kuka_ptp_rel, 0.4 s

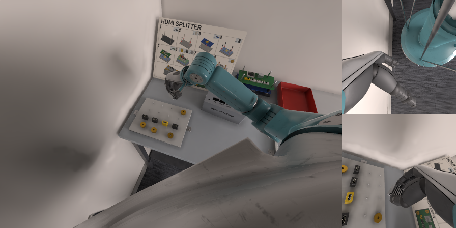R joints 24 35 -26 122 27 -85 29, 458 -211 975, 0 1 -100, 98 17 0, 27, tips 15 27 124, 21 69 125, 4 69 125. L joints -34 10 -6 80 9 -49 3, -22 257 596, -71 0 -70, -70 3 71, 96, tips 15 12 123, 21 -106 124, 4 -106 125. Torso joints 387. Base. Head -26 57. Camera 106 -30 1430, 49 -23 -84, -43 -90 0

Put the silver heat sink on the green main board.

R: PTP_REL {A1 -7.30, A2 10.04, A3 13.93, A4 3.95, A5 6.43, A6 -0.70, A7 3.62}
R: GRIP(12.1)
